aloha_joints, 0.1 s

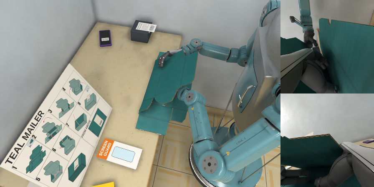R joints 5 13 4 100 93 -50 -17, 483 -135 831, 12 93 -34, 95 -1 32, 60, tips 15 9 125, 21 84 125, 4 84 125. L joints 44 31 -73 114 1 -41 -16, 482 -3 797, 79 -4 -61, 1 100 -6, 60, tips 15 -10 125, 21 -85 126, 4 -84 125. Torso joints 249. Base. Camera 427 672 1630, 15 -60 -79, -97 -25 0
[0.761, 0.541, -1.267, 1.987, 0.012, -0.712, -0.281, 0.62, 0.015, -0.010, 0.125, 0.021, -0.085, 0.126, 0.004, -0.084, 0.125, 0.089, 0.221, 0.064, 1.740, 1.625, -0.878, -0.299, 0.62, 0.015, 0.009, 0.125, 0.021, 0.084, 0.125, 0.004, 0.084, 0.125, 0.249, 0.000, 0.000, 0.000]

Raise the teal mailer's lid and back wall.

[0.756, 0.539, -1.269, 1.966, 0.015, -0.698, -0.276, 0.58, 0.018, -0.014, 0.125, 0.021, -0.083, 0.126, 0.004, -0.083, 0.125, 0.092, 0.233, 0.053, 1.747, 1.595, -0.871, -0.247, 0.58, 0.015, 0.009, 0.125, 0.021, 0.084, 0.125, 0.004, 0.076, 0.124, 0.249, 0.000, 0.000, 0.000]
